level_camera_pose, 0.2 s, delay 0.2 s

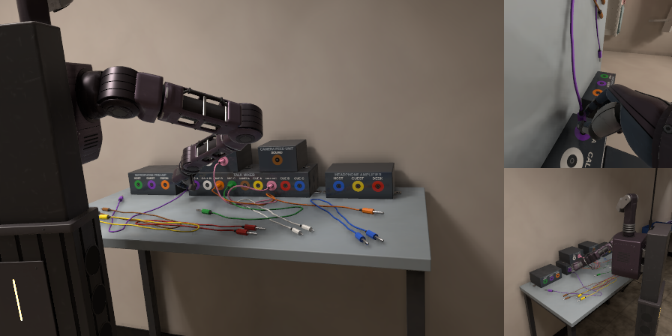R -240 318 1398, 27 63 73, -94 0 35, 2, tips 15 29 104, 15 50 105, 6 37 53, -8 34 49, -18 34 44. Base. Camera 363, -2 19 98, 100 8 0
R440580600527563573406500535002t500500500i500500500m500500500r500500500l500500500 B500500500

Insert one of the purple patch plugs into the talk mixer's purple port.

R441579601527563573406500535000t501522490i502478489m500500499r500500499l500501499
